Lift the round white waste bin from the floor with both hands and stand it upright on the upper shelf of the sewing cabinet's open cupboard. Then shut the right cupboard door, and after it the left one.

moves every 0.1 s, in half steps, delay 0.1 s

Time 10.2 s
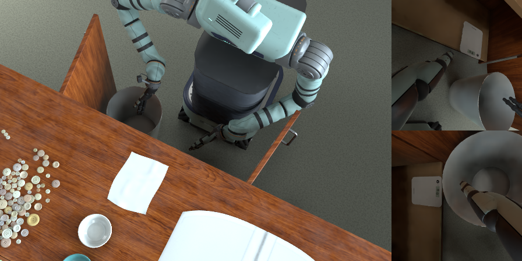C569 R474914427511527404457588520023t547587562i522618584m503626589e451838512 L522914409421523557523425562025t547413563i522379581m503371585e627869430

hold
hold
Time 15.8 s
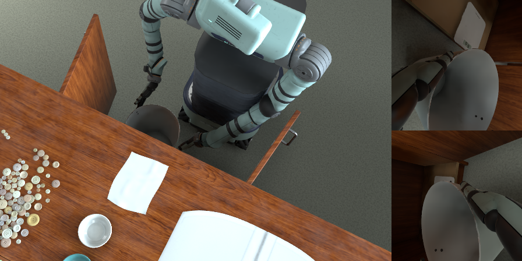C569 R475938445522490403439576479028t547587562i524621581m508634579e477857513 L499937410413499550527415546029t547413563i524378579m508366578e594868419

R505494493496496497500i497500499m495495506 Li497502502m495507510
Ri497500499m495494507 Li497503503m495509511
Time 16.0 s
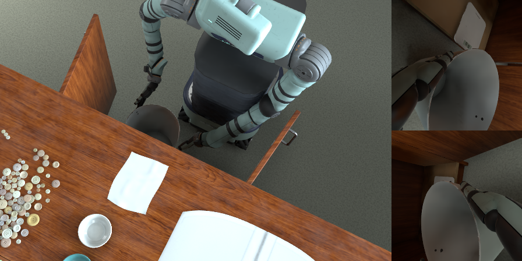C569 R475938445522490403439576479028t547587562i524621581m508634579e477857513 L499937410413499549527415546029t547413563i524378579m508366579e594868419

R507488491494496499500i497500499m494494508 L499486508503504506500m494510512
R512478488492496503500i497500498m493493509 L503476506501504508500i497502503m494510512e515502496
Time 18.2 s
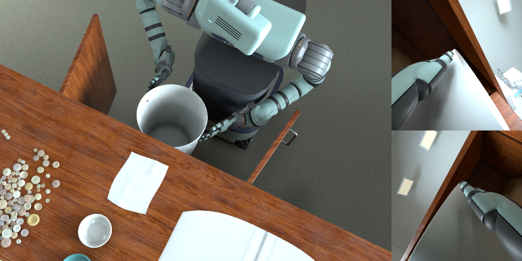C569 R497856428559461429421489440026t547587562i522619582m505631583e468840529 L531854401410479539540500592024t547413563i522382584m504371585e636862450

R518464484489488507500i500499502m496478518 L505464507488506511500i499500500m500519516e497504492
R516472488491488505500i500500501m495477519 L501472508493508509500i499500500e498506488
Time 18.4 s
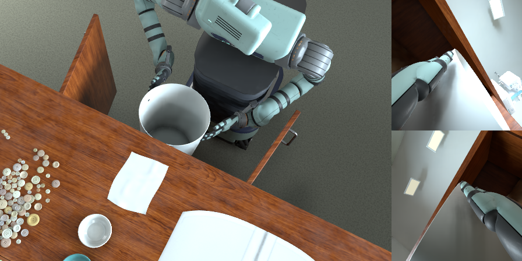C569 R498853426561460431422485440025t547587562i522619583m505630584e467840528 L532851400410478539538505592025t547413563i522381582m504370584e636861451

R513482492i500501499m495477518 L497482508m500519517
Rm495477518 L493488509497510504500i500501501m499520517
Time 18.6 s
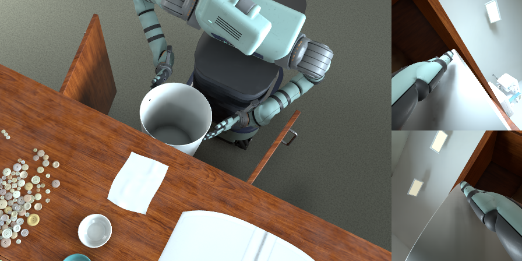C569 R498851426561460432422483439025t547587562i522620583m505629585e467840527 L533849400411477539538507592025t547413563i522380582m505370584e636862451

R511490495498490502500i500502498 Lm499520518
Ri500502497
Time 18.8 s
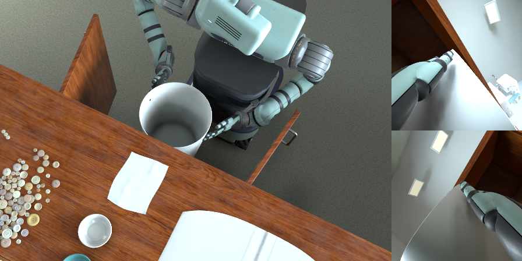C569 R498851426561460432422483439024t547587562i522619584m505629585e467840527 L533849400411477538538507592026t547413563i522380582m505369583e636862452

Rm495477517 Lm499522519
hold
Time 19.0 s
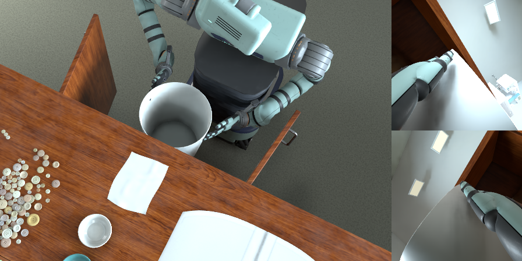C569 R498851426561460432422483439024t547587562i522619583m505628586e467840527 L532849400411477538538507592026t547413563i522380581m505369583e636862452

Rm494477517 Lm498522519
Rm494478517
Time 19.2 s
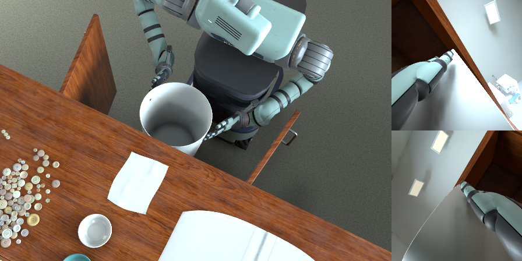C569 R498851426561460432422483440024t547587562i522619584m504628586e467840527 L533849400411477538538507592026t547413563i522380581m505369583e636861452

Lm498523519
Lm498523520
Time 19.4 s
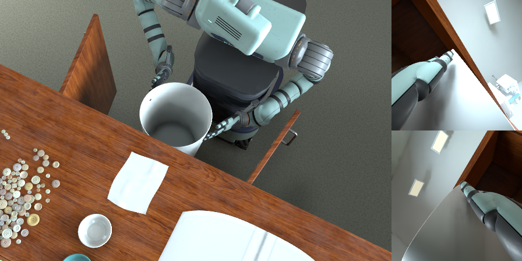C569 R498851426561460432422483440024t547587562i522619584m503628586e467840527 L533849400411477538538507592026t547413563i522380582m504369583e636861452

Lm498524520
Rm496477518 Li500501502
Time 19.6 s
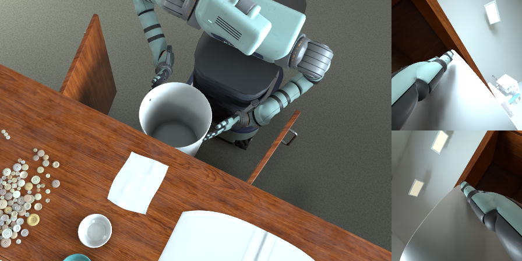C569 R498851426561460432422483440024t547587562i522619584m503629585e467840527 L533849400411477538538507592026t547413563i522380582m504369584e636861452

L492490511m498524520
R511486495 L492486511i501501501
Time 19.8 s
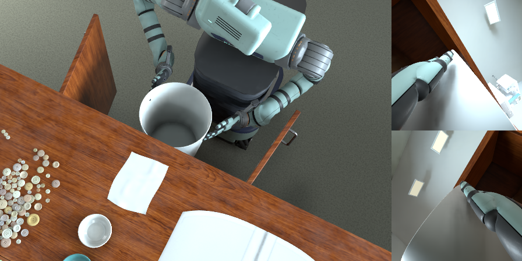C569 R498851426561460432422483440024t547587562i522619584m503629585e467840527 L533849400411477538538507592026t547413563i522380582m504370584e636861452

R509480493 L493480509498510502500i501500500m498525520
R508476487m496477519 L489478505i501500500
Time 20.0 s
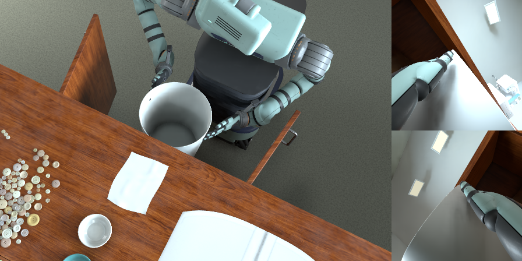C569 R498850426561460432422483440024t547587562i522619584m503629585e466839528 L533848400410477538537507592025t547413563i522380582m504370584e636862451

R503476476498488502500 L486478498500508502500
R495480465498486502500 L483482492499506504500i500500499m499526520
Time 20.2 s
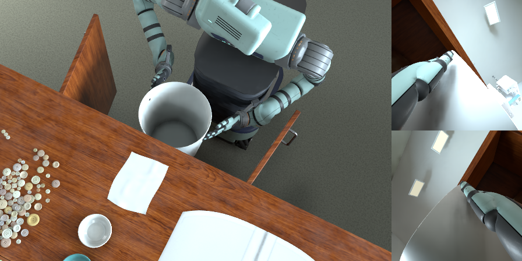C569 R498848424562460432422483439025t547587562i522619584m503630585e466840527 L532846398410477537536507593025t547413563i523380582m503370585e637862449

R490486454498484502500 L478486481497504504500
R484490441496482501500m496477519 L472490470497502504500e481520445
